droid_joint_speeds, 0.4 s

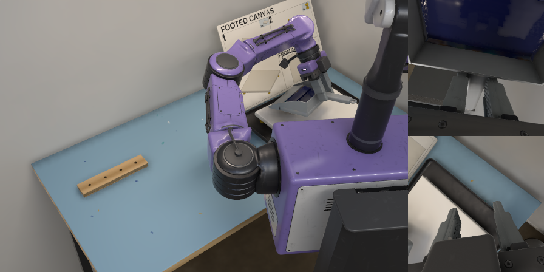R joints 159 23 4 114 -55 -22 59, 569 -294 170, 54 0 -84, -17 -98 -10, 48. L joints 98 5 79 59 -13 -98 -56, 499 -93 157, -41 -40 -82, 71 -71 0, 25. Torso joints 745. Base. Camera -577 367 1005, 74 -6 -68, -9 -100 -1

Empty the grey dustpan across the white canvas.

[0.00, 0.00, 0.00, 0.00, 0.00, 0.00, 0.00, 0.49, -0.04, 0.02, 0.06, -0.12, 0.17, -0.12, -0.04, 1.00, 0.000, 0.000, 0.000, 0.000]
